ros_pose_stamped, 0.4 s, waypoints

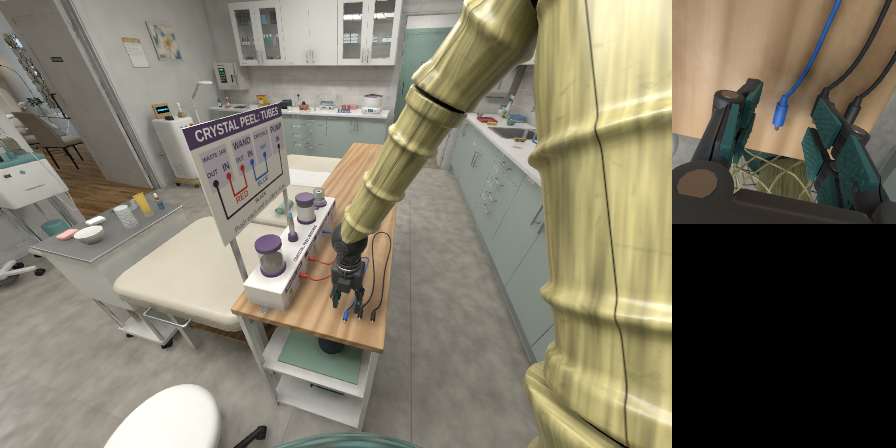R 538 -119 61, 0 -1 -100, -45 -89 1, 49. Base. Camera 137 -16 623, 81 -14 -57, -17 -99 0
pose: {position: {x: 0.5377, y: -0.1192, z: 0.0607}, orientation: {x: 0.973, y: -0.231, z: 0.000, w: 0.003}}
gripper: {position: 0.0495}
base: {forward: 0.0000, left: 0.0000, turn_left: 0.000}

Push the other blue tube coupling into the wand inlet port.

pose: {position: {x: 0.5375, y: -0.1212, z: 0.0366}, orientation: {x: 0.968, y: -0.251, z: 0.000, w: 0.003}}
gripper: {position: 0.0304}
base: {forward: 0.0001, left: 0.0000, turn_left: 0.001}
